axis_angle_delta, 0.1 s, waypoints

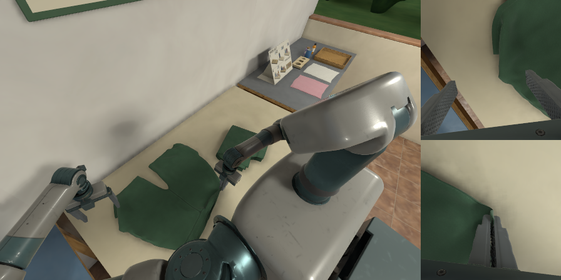R 351 -128 35, 2 8 -100, -99 -16 -4, 3. L 537 390 158, -1 0 -100, -17 -98 0, 112. Base. Camera 58 263 955, 48 -45 -75, -64 -77 5

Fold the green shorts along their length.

right position: 0.0 0.0 0.0; rotation: 0.07 0.97 -0.24 0.1; gripper: 0.0
left position: 1.3 1.0 0.1; rotation: 0.04 -0.12 -0.99 5.0; gripper: 10.9
